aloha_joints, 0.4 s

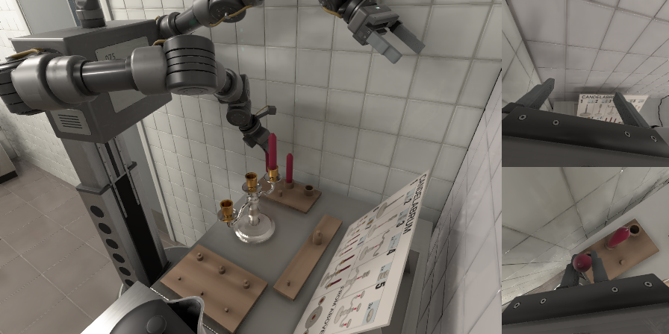R joints 97 -8 -118 94 -40 -18 -44, 506 139 1012, 32 41 -86, 80 -60 1, 21. L joints 116 -22 131 31 48 2 47, 845 4 1371, 75 -40 -53, -46 -89 2, 110. Torso joints 856. Camera 742 -690 1507, -29 79 -54, 95 31 -5
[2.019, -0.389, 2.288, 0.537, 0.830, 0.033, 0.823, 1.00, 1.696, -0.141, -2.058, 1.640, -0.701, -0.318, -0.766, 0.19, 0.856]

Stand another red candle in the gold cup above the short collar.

[2.020, -0.390, 2.287, 0.542, 0.831, 0.030, 0.822, 1.00, 1.865, -0.006, -1.987, 1.951, -0.849, -0.368, -0.463, 0.00, 0.856]
